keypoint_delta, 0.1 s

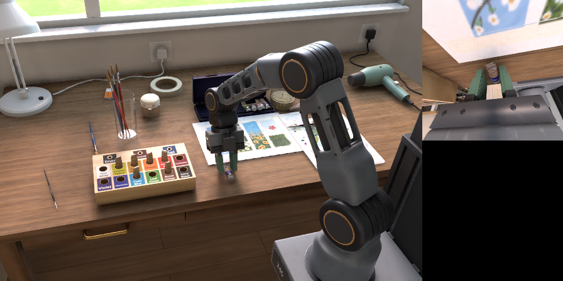R 64 772 893, 10 92 -37, 97 -1 26, 27. Base. Camera 794, 2 61 79, 100 -3 0

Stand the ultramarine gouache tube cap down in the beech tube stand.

R492517535515462441515462440 B500500500
